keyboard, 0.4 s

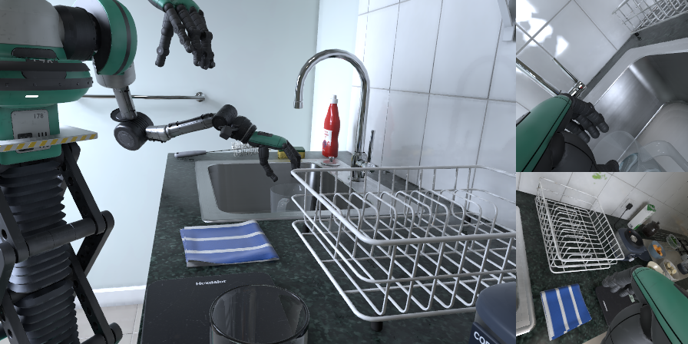R -133 -15 705, 0 100 0, 83 0 -56, 96, tips 15 -12 123, 21 106 124, 4 106 125, -13 107 122, -28 104 102. L 78 269 1003, 36 93 1, -92 35 17, 37, tips 15 -21 124, 21 -73 125, 4 -73 125, -13 -73 122, -27 -75 109. Camera 468, 1 25 97, 100 -3 0

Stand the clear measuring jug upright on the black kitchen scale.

L> a25 f13 w18 k3 e8 j3
